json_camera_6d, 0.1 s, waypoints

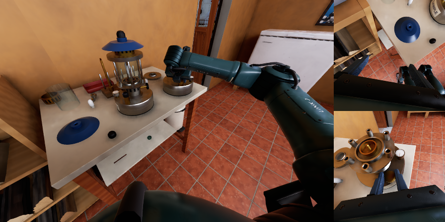R 76 -166 591, 24 10 96, 94 22 -26, 29. L -436 83 213, 1 42 91, 100 2 -2, 110. Base. Camera 347, 0 -77 -64
{"right": {"position": [0.076, -0.166, 0.591], "rotation": [0.236, -0.971, 0.043, 0.940, 0.217, -0.261], "gripper": 0.029}, "left": {"position": [-0.436, 0.083, 0.213], "rotation": [0.027, -0.905, 0.424, 1.000, 0.020, -0.021], "gripper": 0.110}, "base": [0.000, 0.000, 0.000]}

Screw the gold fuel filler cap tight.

{"right": {"position": [0.075, -0.165, 0.591], "rotation": [0.433, -0.901, -0.033, 0.784, 0.395, -0.479], "gripper": 0.018}, "left": {"position": [-0.436, 0.082, 0.213], "rotation": [0.030, -0.905, 0.424, 0.999, 0.022, -0.024], "gripper": 0.110}, "base": [0.000, 0.000, -0.001]}
